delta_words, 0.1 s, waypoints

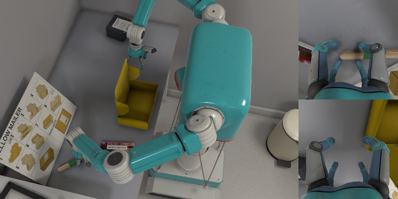R -42 1356 1041, 0 100 0, -82 0 -57, 86, tips 0 -49 123, 50 0 123, 0 50 123, -50 0 123. L -279 1471 568, 0 100 0, -29 0 -96, 58, tips 0 36 123, 36 0 123, 0 -36 123, -36 0 123. Base. Camera 2283, 1 86 51, 100 -2 0

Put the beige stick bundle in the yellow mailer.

R right 0 tipaway 0 open 1t500500500i500500500m500500500r499500500 L up 1 tipaway 0 close 9t500495500i496500500m500504500r505500500 B499500500
